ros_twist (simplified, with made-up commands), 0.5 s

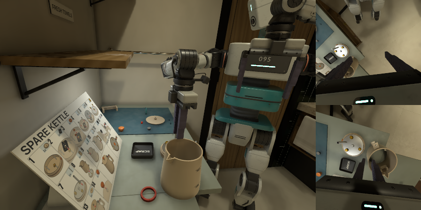R 562 -278 973, 0 0 -100, 80 61 0, 25. L 439 -37 1137, 0 0 -100, 0 100 0, 128. Base. Camera 1043 -163 1261, -86 -36 -35, -40 91 5

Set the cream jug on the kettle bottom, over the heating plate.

right_twist: {linear: {x: 0.001, y: -0.002, z: -0.047}, angular: {x: 0.00, y: 0.00, z: 0.00}}
right_gripper: {position: 0.025}
left_twist: {linear: {x: 0.000, y: 0.000, z: 0.000}, angular: {x: 0.00, y: 0.00, z: 0.00}}
left_gripper: {position: 0.128}
cmd_vel: {linear: {x: 0.000, y: 0.000}, angular: {z: 0.000}}
